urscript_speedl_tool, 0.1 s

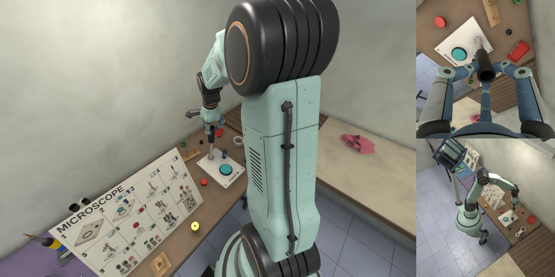R 15 496 546, 4 99 16, 30 -17 94, 28, tips 0 -22 146, 19 11 146, -19 11 146. Base. Camera 1543, 0 72 70, 100 0 0

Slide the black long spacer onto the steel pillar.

speedl(in_tool([0.000, -0.013, 0.075, 0.00, 0.00, 0.00]), a=5)
rq_move(231)
set_thumb([0.000, 0.000, 0.000])
set_index([0.000, 0.000, 0.000])
set_middle([0.000, 0.000, 0.000])
set_base([0.000, 0.000, 0.00])
